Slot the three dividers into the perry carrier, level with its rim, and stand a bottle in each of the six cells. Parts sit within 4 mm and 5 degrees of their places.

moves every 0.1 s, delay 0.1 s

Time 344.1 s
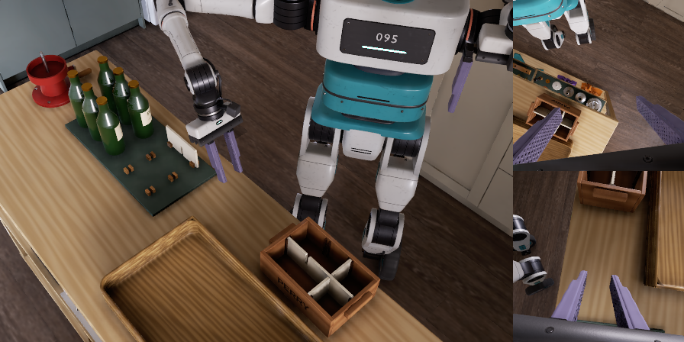C549 R477757474523594474426500433040e442685564 L607674437500600500597500477128e666625478

R466501540e517505547
R465500540e519507544
R466500539
R468503537
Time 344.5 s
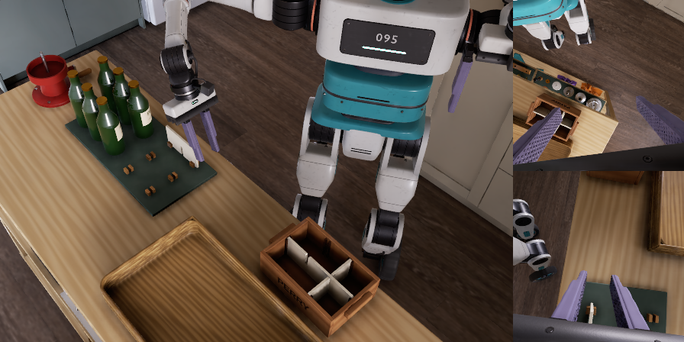C549 R462757492524594474426500432040e450687584 L607673437500600500597500477128e666625478

R471505533
R479506524
R487508515
R494506507
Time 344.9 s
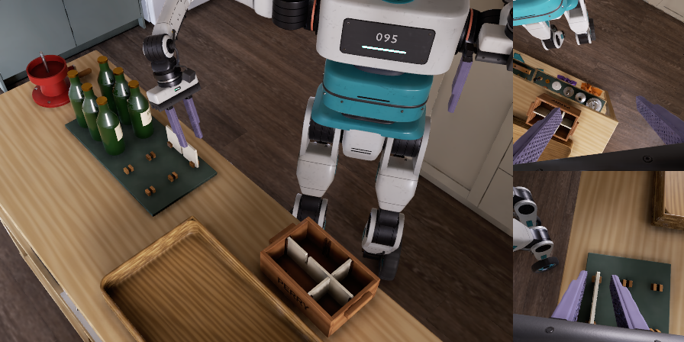C549 R452760503524594474426500432040e456687592 L607674437500600500597500477128e666625478

hold
hold
R500507499e499504498
R499515500500499500500
